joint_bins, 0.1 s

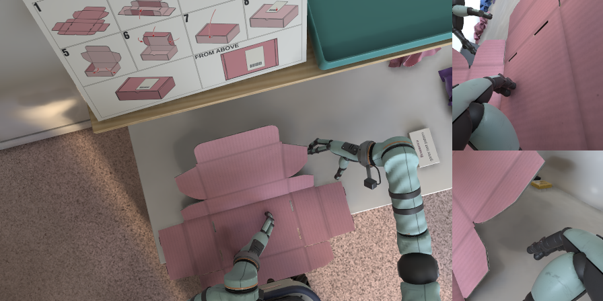R joints 62 34 0 63 103 -105 23, 654 -216 50, -29 45 -84, 86 51 -2, 81, tips 12 -10 103, 18 88 105, 3 90 105. L joints 53 26 -40 114 56 -99 37, 513 13 -2, 23 15 -96, -59 81 -1, 81, tips 13 31 89, 18 -110 90, 3 -110 90. Torso joints 131. Base. Camera 647 51 1184, 9 -2 -100, -25 -97 0

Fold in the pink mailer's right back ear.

124 129 128 133 132 123 119 255 128 128 128 128 128 128 128 128 128 128 128 128 128 128 128 128 255 128 128 128 128 128 128 128 128 128 128 128 128 128
